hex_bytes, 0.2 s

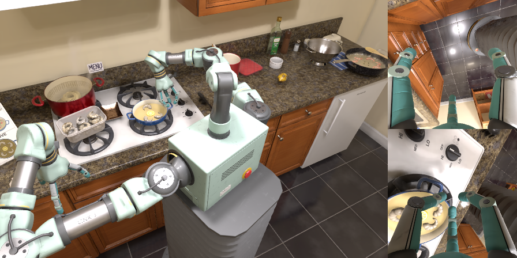R -105 887 1116, 29 95 -15, 32 -25 -92, 28, tips 0 -22 147, 19 11 146, -19 11 147. L -414 771 512, 0 100 0, 74 0 67, 142, tips 0 82 147, 71 -41 147, -71 -41 147. Base. Camera 1930, 1 69 72, 100 -2 0

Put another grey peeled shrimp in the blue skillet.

A5A7F888A85D7A283ACD58008008008008008008008008008008067FE800800800000800800800800800800800800800800800800
